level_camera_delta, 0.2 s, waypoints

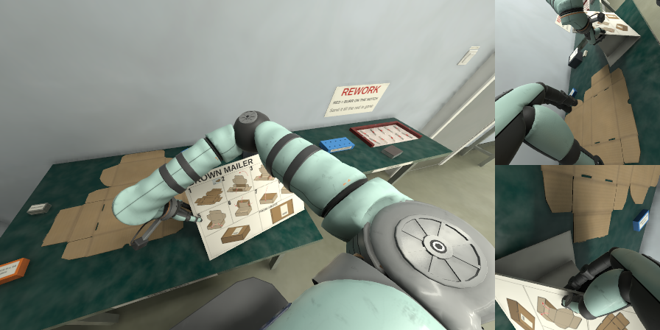R -127 482 238, 75 66 -5, -39 50 77, 0, tips 13 32 104, 19 42 105, 4 43 104. L -543 338 41, -6 97 25, -68 14 -72, 81, tips 13 10 103, 18 -89 104, 3 -89 105. Base. Head -31 41. Camera 1409, 4 71 70, 100 -5 0

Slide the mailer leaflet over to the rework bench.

R523501510500500500501t502525488i497485492m500493496 L501500500500500500500 E501500
